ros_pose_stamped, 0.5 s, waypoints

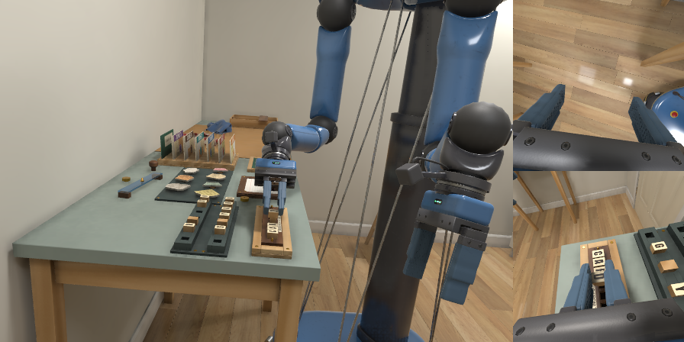R 461 96 70, 43 69 -58, 85 -53 0, 21. L 429 460 86, 31 9 -95, -45 -87 -23, 94. Base. Camera 896 736 348, -50 -83 -25, -86 50 7
right_pose: {position: {x: 0.4607, y: 0.0964, z: 0.0704}, orientation: {x: -0.778, y: -0.431, z: -0.399, w: 0.223}}
right_gripper: {position: 0.0208}
left_pose: {position: {x: 0.4287, y: 0.4604, z: 0.0860}, orientation: {x: -0.955, y: 0.246, z: -0.143, w: 0.083}}
left_gripper: {position: 0.0940}
base: {forward: 0.0000, left: 0.0000, turn_left: 0.000}

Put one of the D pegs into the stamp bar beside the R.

right_pose: {position: {x: 0.4607, y: 0.0964, z: 0.0664}, orientation: {x: -0.774, y: -0.430, z: -0.406, w: 0.226}}
right_gripper: {position: 0.0000}
left_pose: {position: {x: 0.4295, y: 0.4602, z: 0.0847}, orientation: {x: -0.955, y: 0.246, z: -0.143, w: 0.083}}
base: {forward: 0.0000, left: -0.0001, turn_left: 0.000}
